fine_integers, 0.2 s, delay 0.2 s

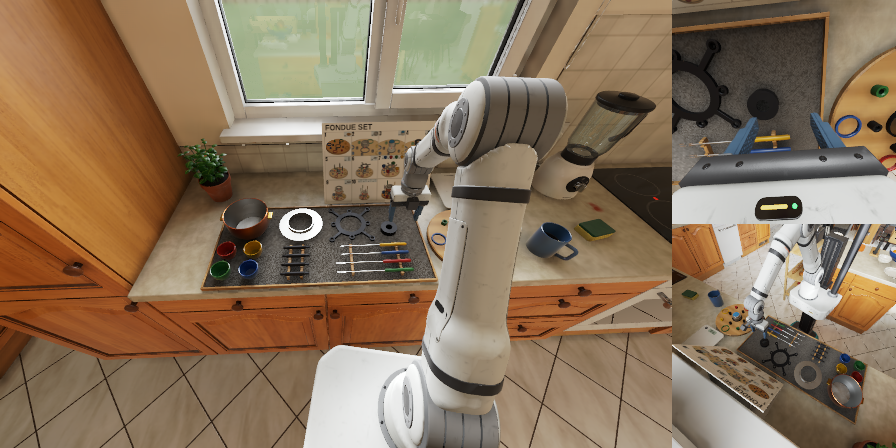R 590 9 83, 0 -1 -100, 18 -98 1, 75. Base. Camera 1 161 687, 66 9 -75, 13 -99 0
58977,941,8313,31227,2809,-38,7471,0,0,0

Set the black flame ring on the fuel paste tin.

59176,4858,6735,31284,2819,-14,7471,5,0,-1
